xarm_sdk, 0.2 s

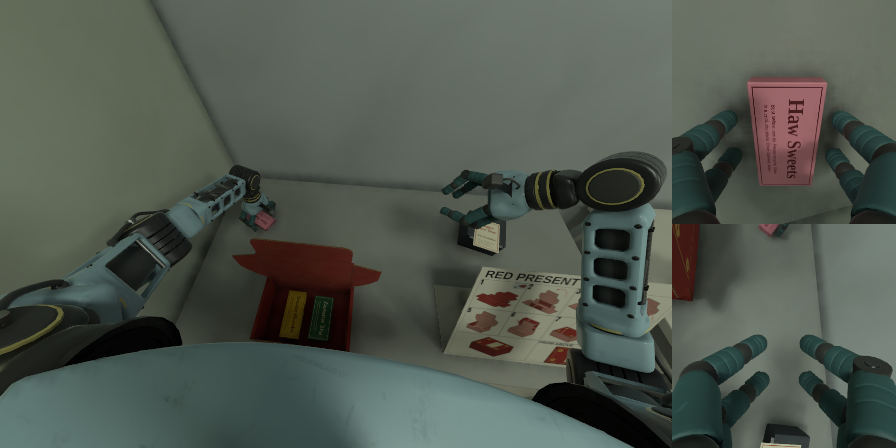R 445 -196 1119, 35 55 -75, 91 0 42, 26, tips 19 -21 131, 19 21 131, -19 21 131, -19 -21 131. L 545 356 797, 4 9 -99, -89 45 0, 77, tips 19 47 131, 19 -46 131, -19 -46 131, -19 46 131. Base. Head 8 58. Camera 122 10 1497, 52 7 -85, 14 -99 0
right.set_servo_cartesian([444.8, -195.7, 1118.5, 150.9, -30.3, 105.4])
right.set_gripper_position(199)
right.move_thumb(18.7, -21.4, 131.5)
right.move_index(18.6, 20.9, 130.7)
right.move_middle(-18.6, 21.3, 131.2)
right.move_ring(-18.6, -21.3, 131.3)
left.set_servo_cartesian([545.3, 356.1, 796.7, 179.9, 5.9, -116.8])
left.set_gripper_position(584)
left.move_thumb(19.0, 46.5, 130.9)
left.move_index(18.6, -46.5, 131.2)
left.move_middle(-18.6, -46.3, 131.2)
left.move_ring(-18.6, 46.3, 131.1)
base.move(0.0, 0.0, 0.0)
head.move(8.1, 57.8)

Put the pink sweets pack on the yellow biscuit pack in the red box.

right.set_servo_cartesian([445.0, -195.5, 1118.4, 150.9, -30.3, 105.4])
right.set_gripper_position(202)
right.move_thumb(18.7, -21.1, 131.9)
right.move_index(18.6, 21.2, 130.8)
right.move_middle(-18.6, 21.4, 130.5)
right.move_ring(-18.6, -21.4, 130.6)
left.set_servo_cartesian([545.5, 356.3, 796.3, 179.9, 6.0, -116.8])
left.set_gripper_position(535)
left.move_thumb(19.0, 41.5, 130.9)
left.move_index(18.6, -41.5, 131.2)
left.move_middle(-18.6, -41.3, 131.2)
left.move_ring(-18.6, 41.3, 131.2)
